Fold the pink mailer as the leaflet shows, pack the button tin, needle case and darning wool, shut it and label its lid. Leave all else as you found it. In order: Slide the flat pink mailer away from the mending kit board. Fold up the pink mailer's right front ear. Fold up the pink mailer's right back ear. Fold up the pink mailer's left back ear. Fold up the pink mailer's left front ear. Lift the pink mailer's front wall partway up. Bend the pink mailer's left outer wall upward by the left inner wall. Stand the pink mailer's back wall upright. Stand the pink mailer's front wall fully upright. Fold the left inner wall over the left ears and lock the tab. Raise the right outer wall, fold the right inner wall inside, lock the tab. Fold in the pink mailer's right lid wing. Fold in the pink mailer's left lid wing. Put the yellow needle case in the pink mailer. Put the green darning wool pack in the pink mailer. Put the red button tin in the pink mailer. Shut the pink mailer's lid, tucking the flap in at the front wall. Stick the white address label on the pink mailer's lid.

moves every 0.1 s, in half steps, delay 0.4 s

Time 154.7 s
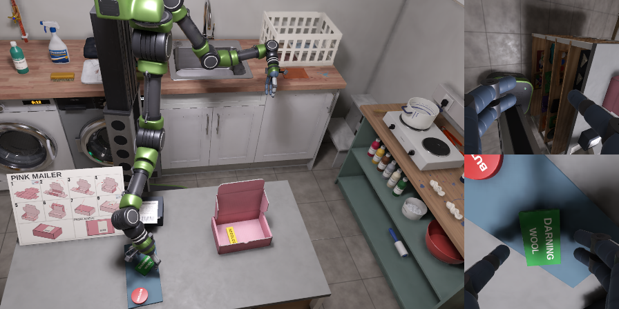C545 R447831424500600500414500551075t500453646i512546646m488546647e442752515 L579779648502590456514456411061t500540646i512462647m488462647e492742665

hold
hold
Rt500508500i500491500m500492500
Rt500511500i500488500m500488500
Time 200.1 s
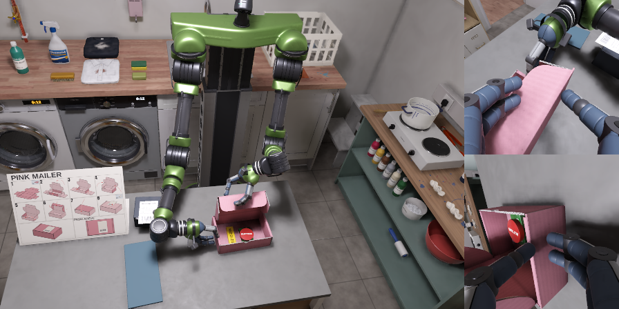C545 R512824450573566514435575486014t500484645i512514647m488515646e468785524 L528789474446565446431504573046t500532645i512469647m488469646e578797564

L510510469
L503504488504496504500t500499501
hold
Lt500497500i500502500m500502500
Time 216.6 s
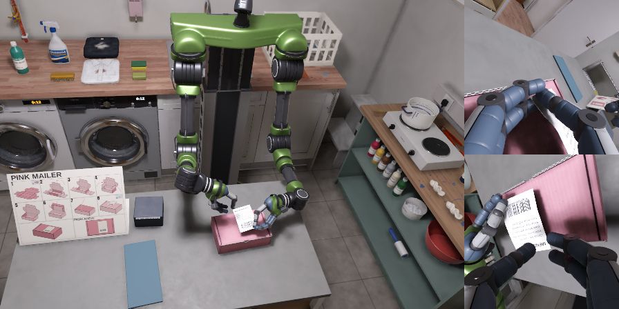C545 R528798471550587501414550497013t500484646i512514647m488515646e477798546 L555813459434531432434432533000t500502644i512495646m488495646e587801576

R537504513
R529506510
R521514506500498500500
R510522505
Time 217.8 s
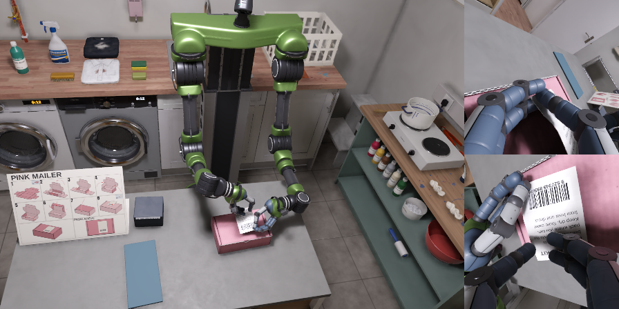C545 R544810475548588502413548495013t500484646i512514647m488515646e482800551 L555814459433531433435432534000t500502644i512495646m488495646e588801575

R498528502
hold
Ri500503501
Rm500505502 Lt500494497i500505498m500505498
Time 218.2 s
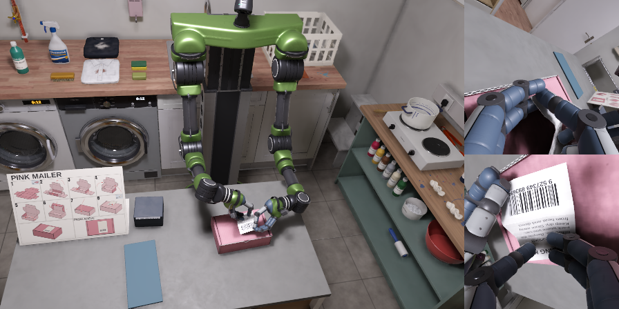C545 R544818475550587502413550495013t500484646i512514647m488514646e481801554 L555815459433531433435432534000t500502644i512495646m488495646e588801575

Ri500505502m500506503 Lt500497499i500503499m500502499
Ri500506502m500507504 Lt500498499i500502499
Ri500507502m500508504 Lt500499500i500501500m500501500
Ri500508502m500509504 Lt500499500i500501500m500501500
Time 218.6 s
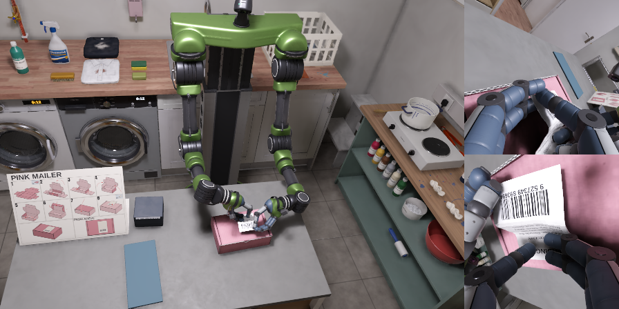C545 R543819475550587501414550495009t500484646i512511645m488511644e480801554 L555814459433531433435432534000t500502644i512495646m488495646e588801575

Ri500508503m500510504 Lt500501500i500499500m500499500
Ri500509503m500511504 Lt500502499i500498499m500497499
Rm500512504 Lt500504499i500496499m500496499
Ri500509503m500513504 Lt500510500i500492500m500491500
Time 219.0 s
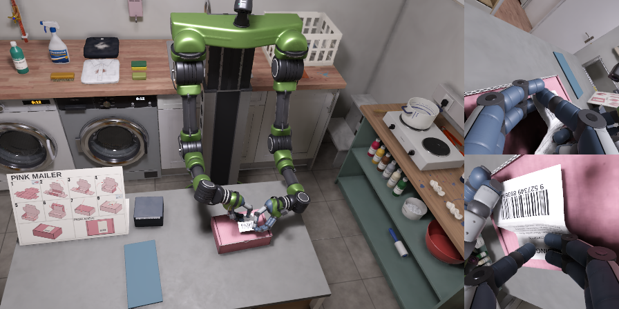C545 R544819475550587501414550495010t500484646i512512645m488511645e480801554 L555814459433531433435432534000t500503645i512494646m488494647e588801575

Ri500510504 Lt500511501i500492501m500489501
Rm500514505 Lt500509502m500489501
Ri500511504m500515505 Lt500505501i500496500m500491500
Li500498500m500494500
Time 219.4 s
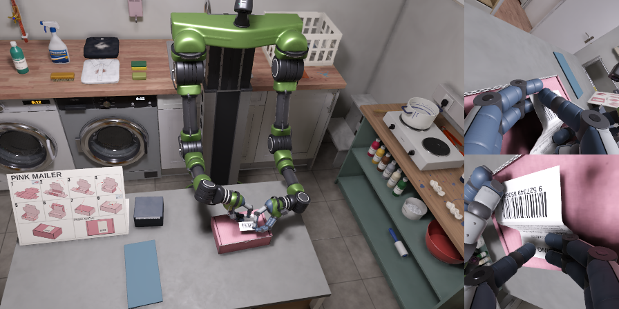C545 R544819475550587501414550495010t500484646i512512645m488511645e481801554 L555814459433531433435432534000t500507644i512491646m488490646e588801575

Ri500511503m500515504 Lt500502500
Rm500516504
Lm500499500
Ri500511503m500517504
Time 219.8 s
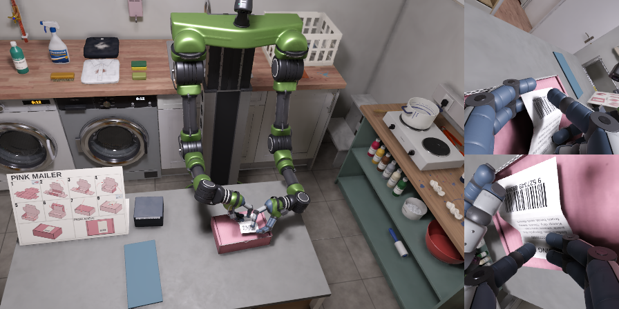C545 R544818475550586501414550495011t500484646i512514647m488512646e481801554 L555814459432531433435432534016t500516645i512485646m488480646e588801575

L506500503m500501500
Ri500511503m500517504 L514500505
Rm500518505 L525500508m500501500
Ri500512503 L531500510m500501501
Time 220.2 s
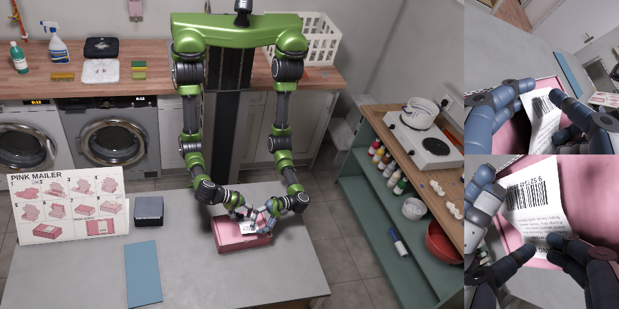C545 R544818475550586501414550495012t500484646i512514647m488513646e481801554 L555814459432531433435432534018t500517645i512484646m488479646e588801575

Rm500518504 L535498511
L541494511502500500500
L547488514508500499500
Rm500518504 L552486518516502499500
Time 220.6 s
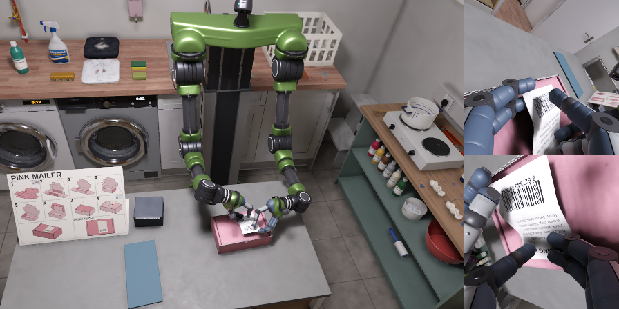C545 R544818475550586501414550495013t500484646i512515647m488514646e481801554 L558814460433531433435432534017t500517645i512484646m488482646e588801575

Ri500511502 L552488522526502496500m500496500
Rm500519504 L544492522536502495500m500495500
L532498525542502493500m500498499
L518504525546504492500m500501499
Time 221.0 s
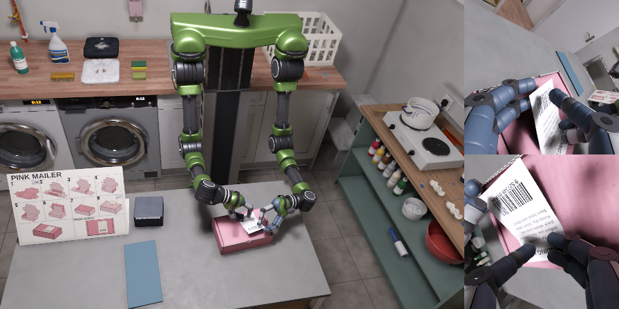C545 R544818475550586501414550495013t500484646i512515647m488514646e481801554 L564814462432534435435431532015t500517645i512484646m488486647e590801576

Ri500509503m500519505 L510506523546504494500m500502500
L508508521546504494500
L506510522546504494500
L506510522546504492500
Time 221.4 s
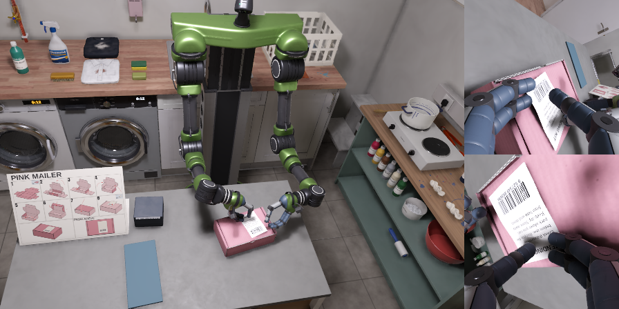C545 R544818475550587501414550494014t500484646i512516646m488515646e481801554 L571814467433549445433428517017t500517645i512484646m488483646e592801576

L506510520546504492500
Ri500508503 L504510520546504494500
L501510518538502495500
hold
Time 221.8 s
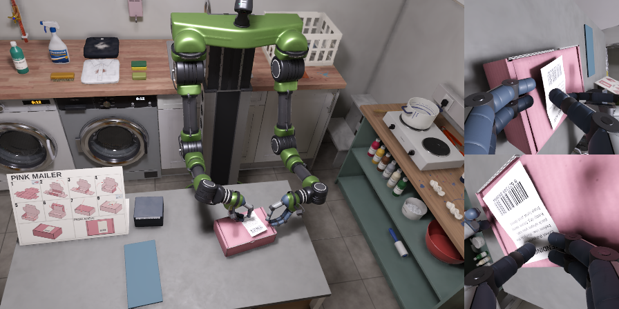C545 R544818475550586501414550494014t500484646i512516647m488515646e481801554 L572816470433564462431428499016t500517645i512484646m488484647e593800573

Rm500520505
hold
hold
Ri500508502
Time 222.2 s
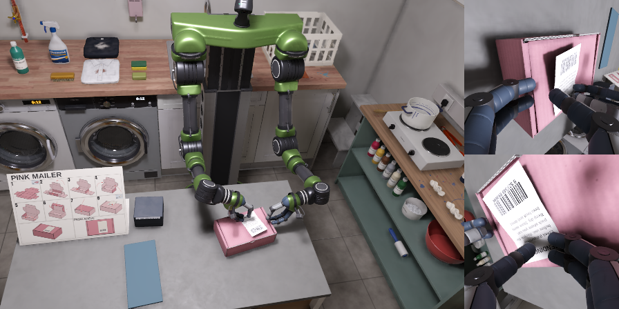C545 R544818475550586501414550495013t500484646i512516647m488514646e481801554 L573818474435573478429432485016t500517645i512484646m488484647e594798570

Ri500507502
hold
L498500500
Rm500521504
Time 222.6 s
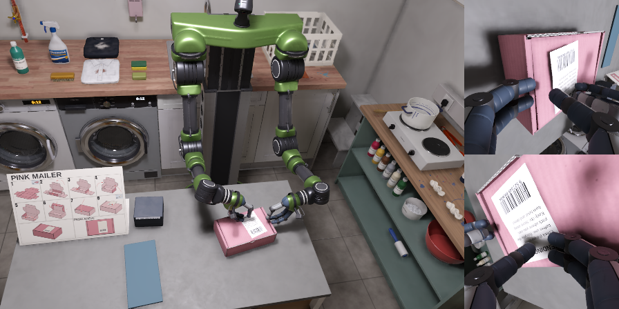C545 R544818475550586501414550495014t500484646i512516647m488514647e481801554 L573818474435573479429432484016t500517645i512484646m488484647e594798570

hold
hold
L505500510504494500500
Ri500506502 L513500517506486500500
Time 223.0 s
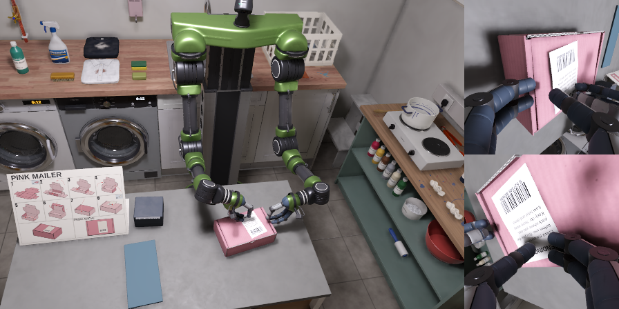C545 R544818475550586501414550495013t500484646i512516647m488514646e481801554 L573818474435573479429432484016t500517645i512484646m488484647e594798570

Rm500522505 L518504521508482499500
L516508519508482501500
R498508504 L509518513
R498502504 L505526508504492500500
R498496504502498502500 L500536504
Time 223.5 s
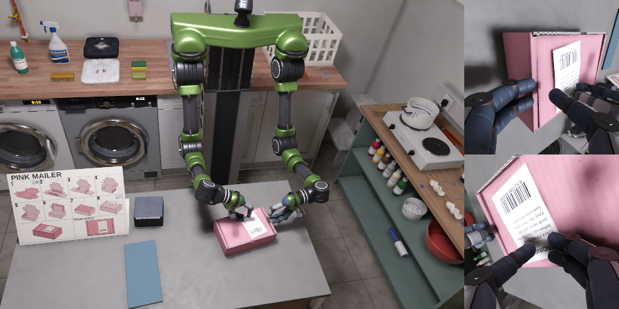C545 R544818475550586501414550495013t500484646i512516647m488514646e481801554 L574818476437574477429433478016t500517645i512484646m488484647e593799573

R498494504 L498538502
R507494507500494504500i500503500m500520503 L498528502
R519498510498492504500i500498499m500517502
R531502513498488506500i500495498m500513502 Lt500497500
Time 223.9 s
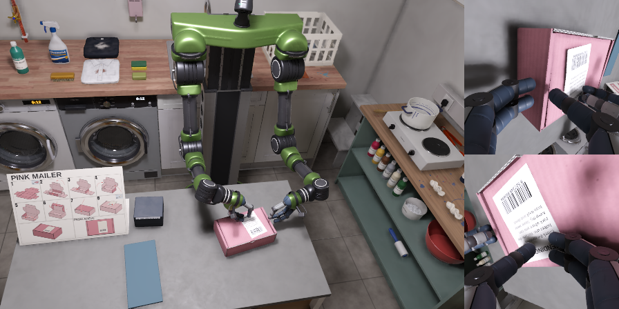C545 R544817475550587502414550495016t500484646i512518648m488517648e481801554 L576822477438574475431433472016t500517645i512484646m488484647e592801576

R541506515501484508500m500508502
R545508516501482510500m500504501 Lt500495500
R549508516501482510500i500498500m500501501
R550512518501484508500m500493500 Lt500495500
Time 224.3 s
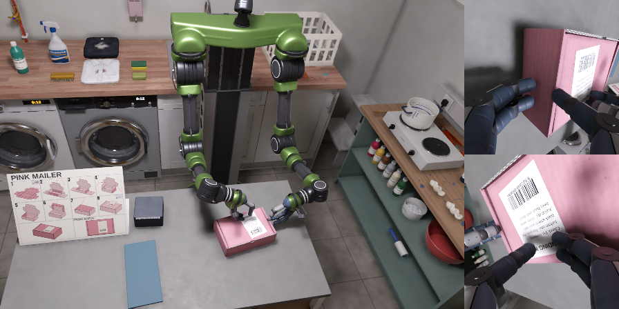C545 R546816476548588503413548491021t500484646i512519648m488527649e482800552 L576824477438574475432433472019t500520646i512484646m488484647e592801576

R548516518502486506500i500499500m500486500 L496514500t500495500
R538528517m500477499 Lt500495500
R527538512502494496500m500469498
R513540507m500462497
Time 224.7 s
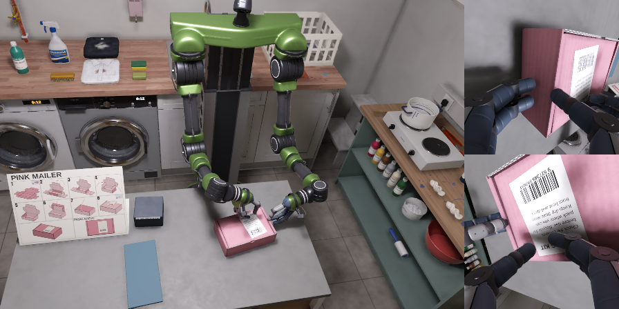C545 R552815477541591507411541482026t500484646i512515647m488540649e486798547 L576824477438574475432433473017t500518645i512484646m488484647e592801576

R504540500m500457495
R494536495503500490500m500454493 Lt500496500
R489534489m500451490
R485530485m500452488
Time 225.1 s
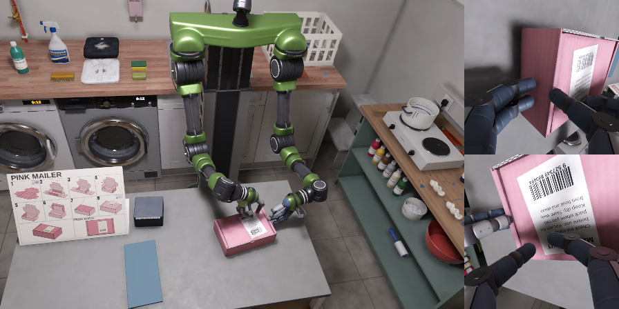C545 R553815478535593508409536478028t500484646i512515647m488544649e488796545 L576824477438574474432432473016t500517646i512484646m488484647e592800576

R470510478m500493498 Lt500495499
R462502481i500505502m500514504 Lt500492498
R463498483i500507503m500520507
R473490488i500508503m500514504 Lt500490498
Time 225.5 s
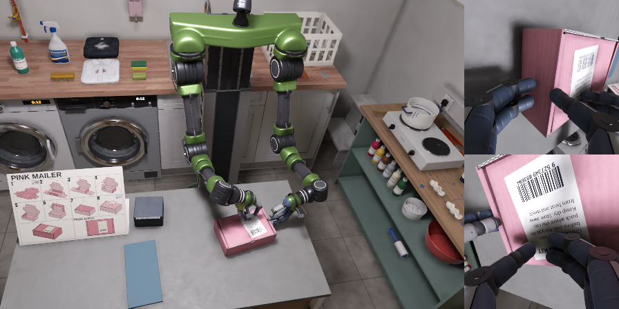C545 R552819476537592510410538478003t500484646i512511645m488498641e487797545 L577824477437574474432432472019t500520647i512484646m488484647e593801576

R485482491i500509503 Lt500490498
R499484490i500508503m500506502 Lt500491498
R509488483i500505501m500503501
R512494479i500499499m500501500 Lt500491498
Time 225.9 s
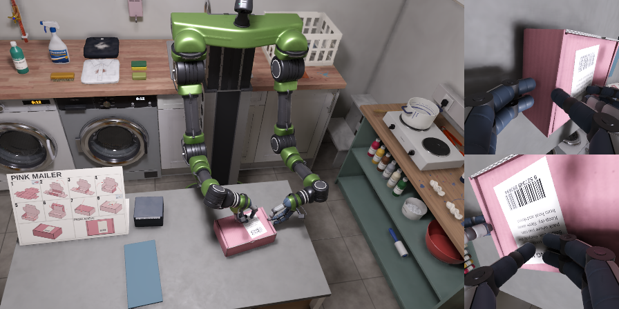C545 R546819474539591510411541478009t500484646i512511646m488510645e485797544 L576824477437574475432432473018t500519646i512484646m488484647e592801576

R512498477i500497499
R512500477 Lt500491497
R512500477 Lt500490497
R514500477
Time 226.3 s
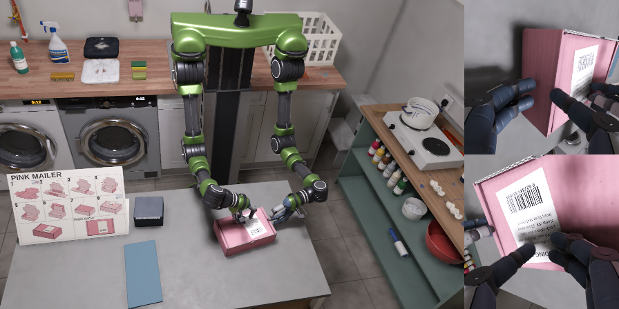C545 R547817471539591510411541478015t500484646i512518648m488515647e485796542 L576824477437573475432432473017t500518646i512484646m488484647e592801576

R512502477
R509508483i500499500
R505518492
R510516503
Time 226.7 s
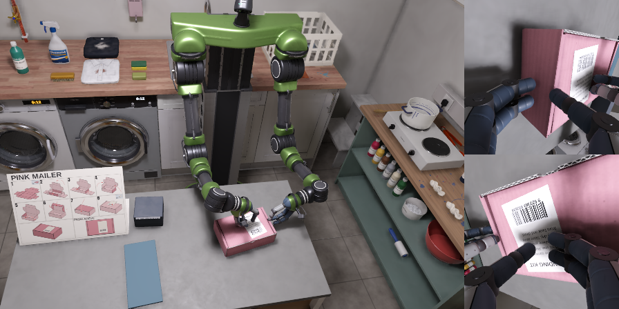C545 R549817467539591510411541478014t500484646i512516647m488515646e487794538 L576824477437574475432432473016t500518645i512484646m488484647e592801576

R519510510
R528506518
R534506521
R540504523i500502500m500502501
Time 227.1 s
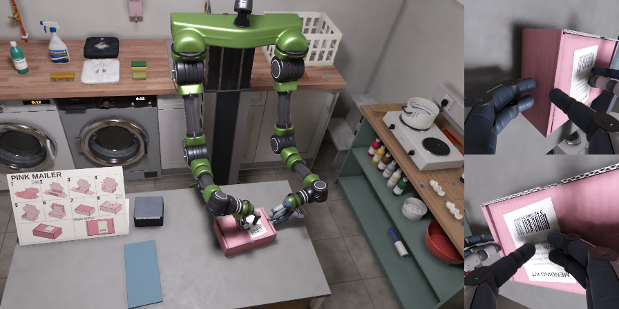C545 R550819465539591510411541478013t500484646i512514647m488514646e488793537 L576824477437574475432432473016t500517645i512484646m488484647e592801576

R540504525502500498500 Lt500490498
R538504523m500503502
R532502519i500502501
R521494514i500502501m500504502
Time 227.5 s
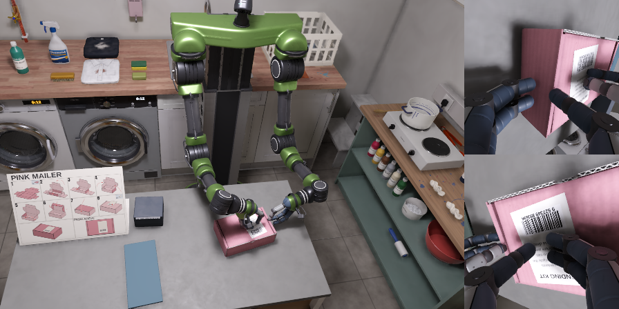C545 R555819468539591509411540478012t500484646i512514646m488513646e489793538 L576824477437574475432432473016t500517645i512484646m488484647e592801576

R513488507500500500500i500502501
R510488495
R511490485i500499500m500501500
R512496477m500499500
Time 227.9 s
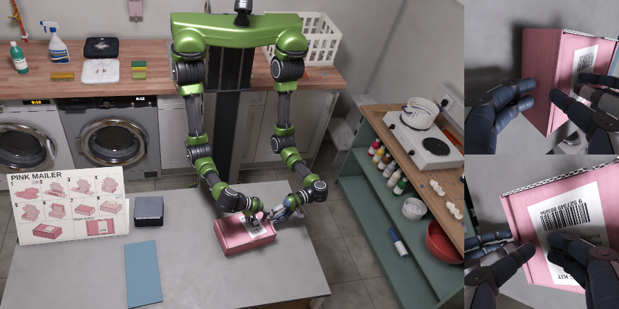C545 R561818471540591510411541478013t500484646i512515647m488514646e491793539 L576824477437573475432432473016t500518646i512484646m488484647e592801576

R514498475m500498499 Lt500489497
R514498473498500500500
R514500475
R508510481
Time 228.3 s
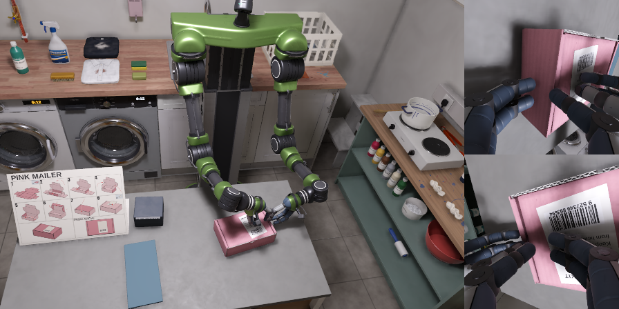C545 R563817469540591510411541478015t500484646i512515647m488517647e492792538 L576824477437573475432432473016t500518646i512484646m488484647e592801576

R503518490500500500500
R491518493
R481508490
R471504484
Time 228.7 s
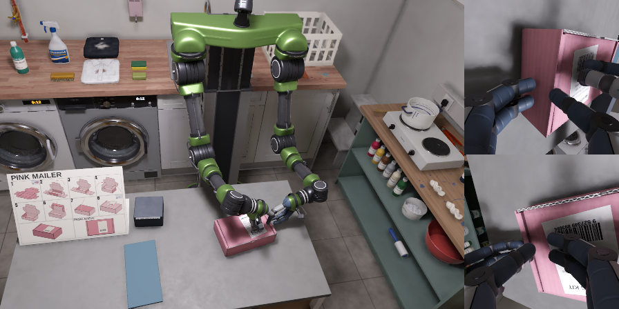C545 R565817465540591509411541478014t500484646i512515647m488515647e494790534 L576824477437573475432432473016t500518646i512484646m488484647e592801576

R464502481i500502500m500502501
R462502479m500503501
R460502477 Lt500489496
R462502479i500503501m500504502
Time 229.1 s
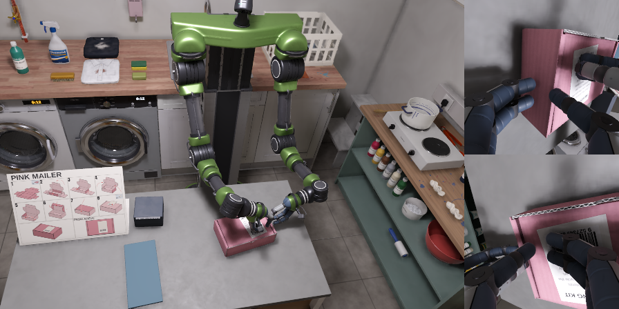C545 R563819463540591510411541478012t500484646i512513646m488513646e493789533 L576824477437573474432432473016t500517646i512484646m488484647e592801576

R468500483m500505502
R479492490 L498506502
R490486495m500505502 L498494502502500498500
R496484498m500505502 L498484502
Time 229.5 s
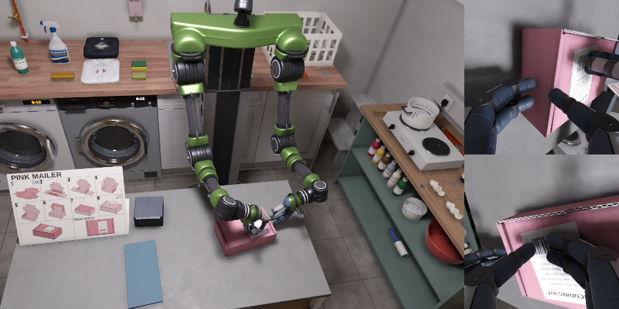C545 R556819460540591510411541478012t500484646i512514646m488513646e491789531 L576824477437573475432432473016t500517645i512484646m488484647e592801576

Ri500499500m500501500 L498476502t500491498
Rm500499499 L500480504
Rm500498499 Lt500502501
Rm500498499 L498494502t500508502
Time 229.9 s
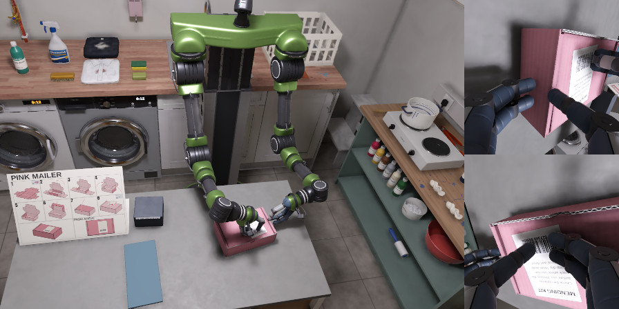C545 R554818458540591510411541478015t500484646i512516647m488517648e490788530 L576823477437574475432433472012t500513644i512484646m488484647e592801576

Lt500509503
R500500502 L498498500
hold
R477496494t500492500i500508500m500508500 L516490505502498496500t500509500i500492500m500492500
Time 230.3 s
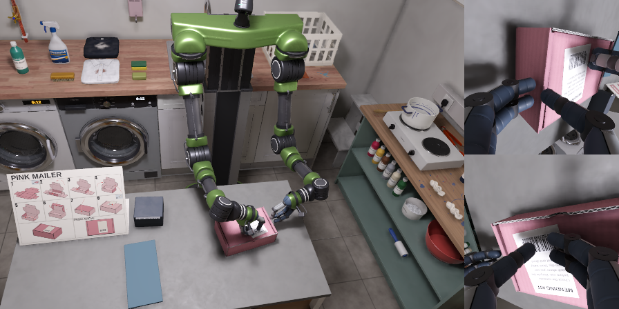C545 R554817458540591510411541478014t500484646i512515647m488516647e490788530 L576820477438574475431433472009t500510644i512484646m488484647e592801576

R434488481500500498500t500483500i500516500m500516500 L545474508503492490500t500517500i500483501m500484500
R395482466502502496500t500478500i500522500m500522500 L571460512507486485500t500521500i500479501m500479500
R372478460502502494500 L585450513509482483500i500484500
R366478457501504492500 L590448515508482481500
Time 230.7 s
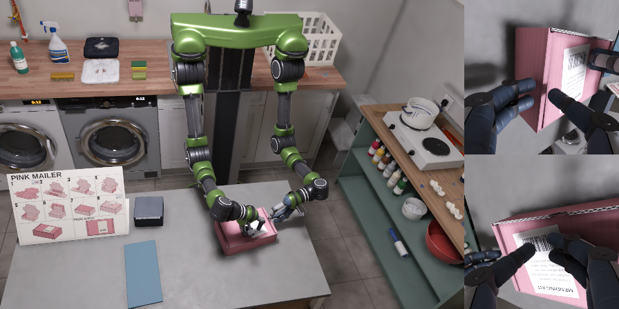C545 R553817458540591510411541478016t500483646i512516647m488516647e490788530 L576820477438575475431433472018t500518646i512483646m488483647e592801576

R364478455501504492500 L591448515508482481500
R366478457502508494500 L575458512509486483500
R366478457500512494500 L547474508
R366476459497516492500
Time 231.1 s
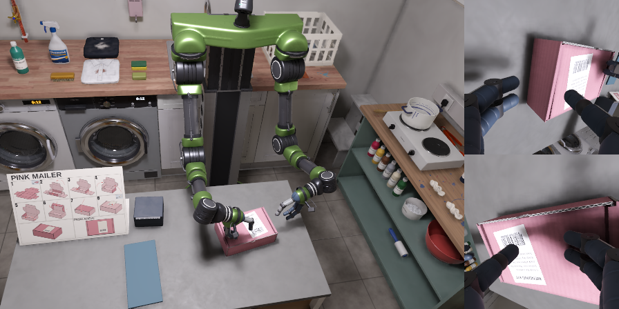C545 R535814452543590510412544479057t500462646i512536647m488536647e482787527 L589813479447581473428441463057t500538646i512464647m488463647e595800576

R364478459497520492500
R387482467498518494500
R430488480
L500498502
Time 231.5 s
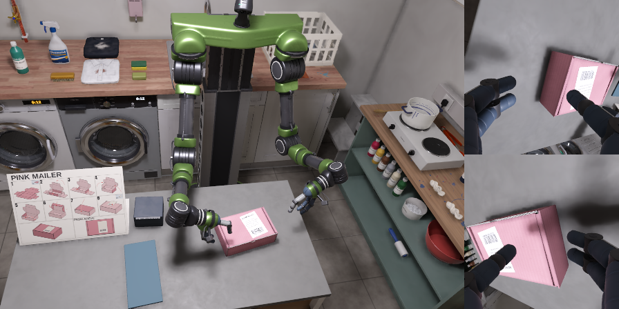C545 R513810444547588507413548485059t500461646i512538647m488538646e473785523 L599808480455585474427448457059t500538646i512462647m488462647e598799574

hold
R500498502
hold
hold
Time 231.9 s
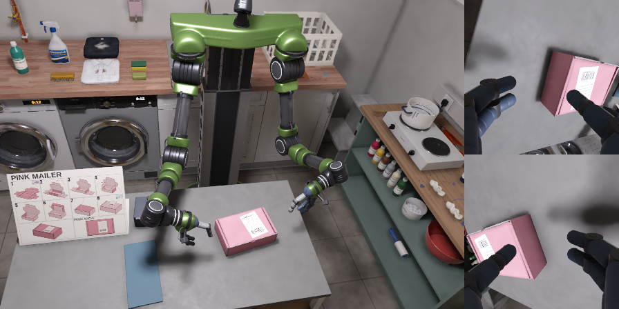C545 R498808439550586502414550491060t500461646i512538647m488538646e466783521 L599808480455585474427448456059t500538646i512462647m488462647e598799574

hold
hold
L500498504
hold
